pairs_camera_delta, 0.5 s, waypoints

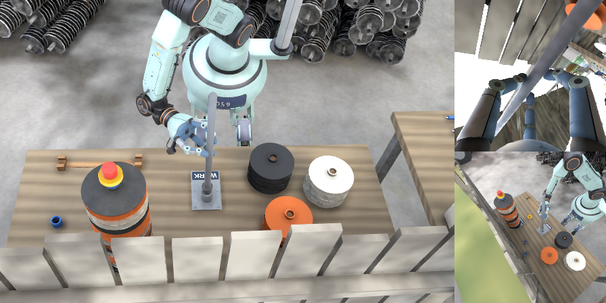R -56 -5 1320, 71 59 -39, 70 -55 46, 36, tips 0 -14 149, 27 16 146, -28 16 147. Base. Camera 1335, 7 -59 -80

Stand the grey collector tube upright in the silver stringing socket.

position x=+0 y=+7 z=+14 rotation rx=+0.3 ry=-0.1 rz=+0.1 grip=-15 thumb thumb_x=+0 thumb_y=+19 thumb_z=-9 index index_x=+1 index_y=-1 index_z=+2 middle middle_x=+1 middle_y=-1 middle_z=+0
